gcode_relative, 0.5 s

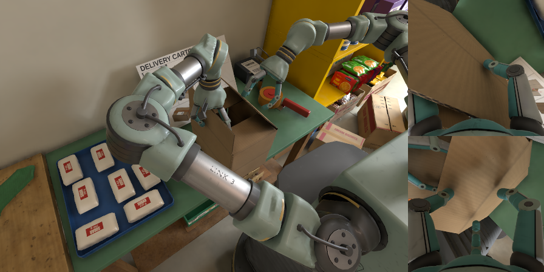R 478 10 230, -4 68 -73, 4 -73 -68, 88, tips 0 -53 146, 45 26 147, -45 26 146. L 470 187 212, 0 -1 -100, 24 97 -1, 102, tips 0 25 147, 68 -36 146, -66 -36 147. Base. Camera 55 432 733, 55 -30 -78, -49 -87 -2

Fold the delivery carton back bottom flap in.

T1 G91 G1 X-0.9 Y4.3 Z-32.3 A0.0 B0.0 C0.0 S82.4
T1 M100 (thumb) 0.0 1.6 0.4
T1 M100 (index) -3.7 -2.2 0.0
T1 M100 (middle) 4.7 -2.6 -0.6
T2 G91 G1 X0.1 Y0.3 Z-0.1 A0.0 B0.0 C0.0 S100.7
T2 M100 (thumb) 0.0 -6.9 -2.7
T2 M100 (index) -0.1 -0.9 0.4
T2 M100 (middle) -0.6 -1.8 -0.5
